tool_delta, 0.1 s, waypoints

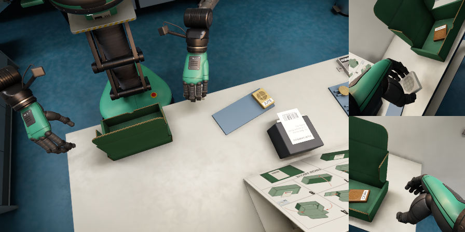R -337 591 200, 42 91 -2, 24 -13 -96, 63, tips 15 8 124, 21 86 125, 4 85 126, -13 86 121, -28 89 109. L 47 594 362, 13 99 -3, 19 0 98, 49, tips 15 -16 124, 21 -79 125, 4 -80 126, -13 -77 121, -27 -76 109. Base. Camera 1565, -2 92 40, 100 2 0

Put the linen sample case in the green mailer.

R500499500500500500499t500500501i500500500m500500500r500500500l500499500 L570493491503501527486t500487498i500509499m500504499r500500500l500500500 B500499500
